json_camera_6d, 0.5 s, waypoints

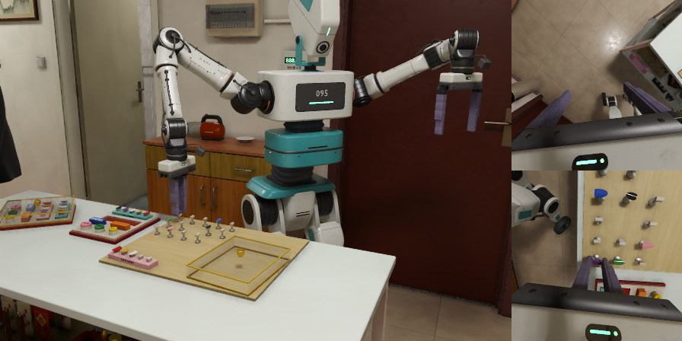R -244 124 1475, 0 97 25, -49 21 -85, 25. L 604 -126 1401, 0 97 25, -90 11 -43, 128. Base. Camera 538, 0 -97 -25
{"right": {"position": [-0.244, 0.124, 1.475], "rotation": [0.872, 0.125, -0.473, -0.489, 0.214, -0.845], "gripper": 0.025}, "left": {"position": [0.604, -0.126, 1.401], "rotation": [0.443, 0.224, -0.868, -0.896, 0.108, -0.430], "gripper": 0.128}, "base": [0.000, 0.000, 0.000]}

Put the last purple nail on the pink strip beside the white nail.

{"right": {"position": [-0.255, 0.107, 1.399], "rotation": [0.327, 0.241, -0.914, -0.945, 0.081, -0.317], "gripper": 0.022}, "left": {"position": [0.603, -0.125, 1.401], "rotation": [0.443, 0.224, -0.868, -0.896, 0.108, -0.430], "gripper": 0.128}, "base": [0.000, 0.000, 0.000]}
